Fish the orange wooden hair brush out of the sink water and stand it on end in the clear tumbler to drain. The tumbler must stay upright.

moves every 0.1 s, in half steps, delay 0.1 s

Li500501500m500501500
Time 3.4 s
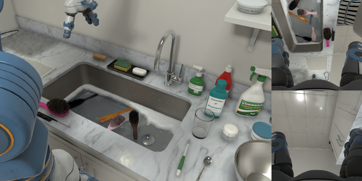C539 R474585282500600500551500586115t500428616i515570617m485570617e399549272 L452582446500600500449500414115t500572616i515429617m485429617e408538383

L501512506t500495500i500506500m500506500
L499530514500502500500t500488500i500512500m500512500
L499554524500508500500t500488500i500511500m500511500
L501576533500514500500t500489499i500511499m500511499
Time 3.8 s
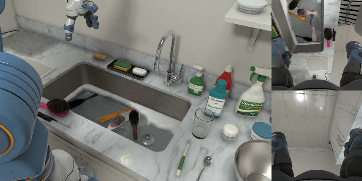C539 R474585282500600500551500586115t500428616i515570617m485570617e399549272 L452591450500600500445500416098t500561616i515441618m485441618e410539385

L502592538500524500500t500490499i500511499m500511499
L499602542500536500500t500489500i500511500m500511500
L499600539500544500500t500488500i500512500m500512500
L499590532503546500500t500488500i500512500m500512500
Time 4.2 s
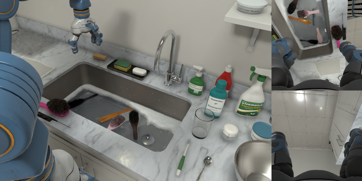C539 R474585282500600500551500586115t500428616i515570617m485570617e399549272 L453613458500600500424499435074t500549616i515453617m485453617e416542392

L498582526503548500500t500488500i500512500m500512500
L497578525503550502500t500498500i500502500m500502500
L498580526506550502500t500492499i500507499m500507499
L499580524506550502500t500496500i500504500m500504500
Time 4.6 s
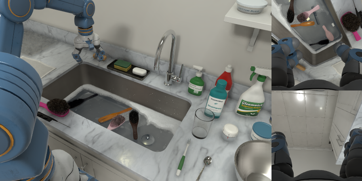C539 R474585282500600500551500586115t500428616i515570617m485570617e399549272 L452631464499600503405500468058t500541616i515461617m485461617e422546398

L497580520506548502500t500494499i500505499m500505499
L497580520507548500500t500488497i500510498m500510498
L499580519508548499500t500497500i500502500m500502500
L499580519507550500500t500502501i500499501m500499501
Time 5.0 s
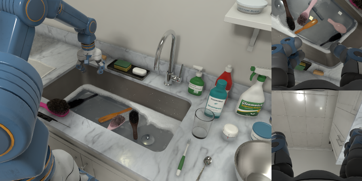C539 R474585282500600500551500586115t500428616i515570617m485570617e399549272 L452647468500600508400500501043t500533614i515467616m485467616e427551404

L499580519507550500500
L500582517508548499500
L500582517508548496500e504534542
L498580516508550496500
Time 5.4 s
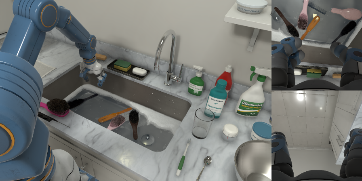C539 R474585282500600500551500586115t500428616i515570617m485570617e399549272 L452666472505599512407500538051t500538616i515464617m485464617e431558413

L498580516508550496500
L499582514506548495500
L501588516506548495500
L501598516506548495500
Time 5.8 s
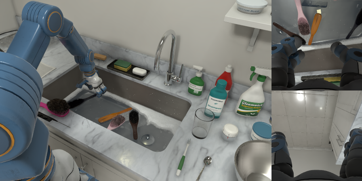C539 R474585282500600500551500586115t500428616i515570617m485570617e399549272 L452685476513598514428500569052t500538616i515464618m485464618e428570425

L502608514506542495500
L504612515505534494500
L505608514504522495500
L506598509501510498500
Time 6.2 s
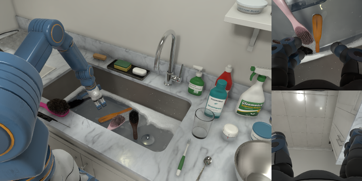C539 R474585282500600500551500586115t500428616i515570617m485570617e399549272 L453712479521597512449500586052t500538616i515464618m485464618e423590439

L506580505
L505558504
L503532502
L500512500
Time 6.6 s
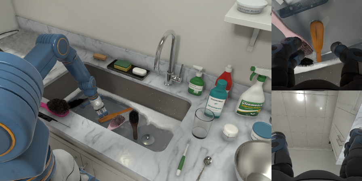C539 R474585282500600500551500586115t500428616i515570617m485570617e399549272 L454723480521597512449500586052t500538616i515464618m485464618e424602442

hold
hold
L500500500
L500514503
L502532504
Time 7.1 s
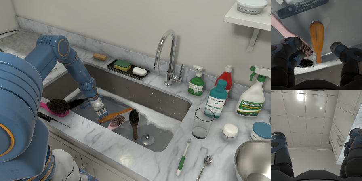C539 R474585282500600500551500586115t500428616i515570617m485570617e399549272 L454725480521597512449500586052t500538616i515464618m485464618e424604443

L504548505500502500500
L507558508
L507554508
L506544505t500497500i500503500m500503500
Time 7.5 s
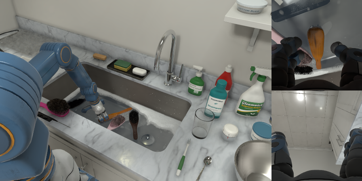C539 R474585282500600500551500586115t500428616i515570617m485570617e399549272 L455735481521597512450500587052t500538616i515464618m485464618e425615444

L506534505t500497499i500502499
L506528505t500491497i500507498m500507498
L503516502t500498500i500502500m500502500
Lt500493498i500506499m500506498
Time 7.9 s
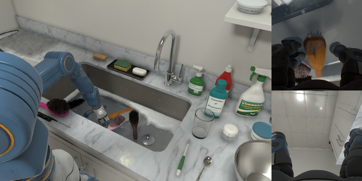C539 R474585282500600500551500586115t500428616i515570617m485570617e399549272 L457743482521597512450500586042t500532615i515468616m485468617e426622444

Lt500502501i500499501m500499501
Lt500499501i500501501m500501501
Lt500498501i500503501m500503501
Li500504500m500504500
